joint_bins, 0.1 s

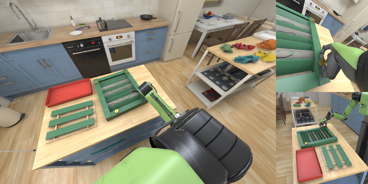R joints 1 26 119 -94 47, 453 -327 53, 0 0 -100, 75 -66 0, 5, tips 7 32 106, 28 61 108, 6 43 72, -10 41 64. Torso joints 752. Base. Head -35 52. Camera 111 -42 650, 51 -35 -79, -57 -82 0

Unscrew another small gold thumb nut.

128 128 128 128 128 13 126 124 129 130 131 129 128 128 128 128 128 128 128 128 128 128 128 128
